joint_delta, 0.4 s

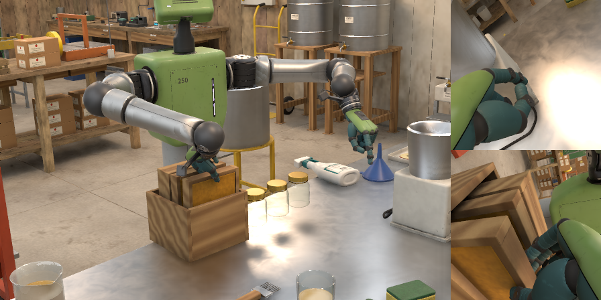R joints 100 36 -113 70 -31 109 15, 490 -186 1063, -19 54 -82, -98 -16 12, 21, tips 13 22 124, 18 57 126, 3 59 126, -13 57 121, -27 54 109. L joints 84 64 -82 109 64 -65 56, 570 282 1044, -2 -13 -99, -100 -8 3, 0, tips 33 -78 94, 29 -110 121, 5 -40 64, -10 -38 59, -22 -37 55. Camera 1858 -991 1626, -81 51 -30, 54 84 -4

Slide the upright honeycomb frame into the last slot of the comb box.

R495498498500498493505485t500524494i501485494m501489494r501499500l500500500 L500500500499500500499500t500500500i500500500m500500501r500500500l500500501
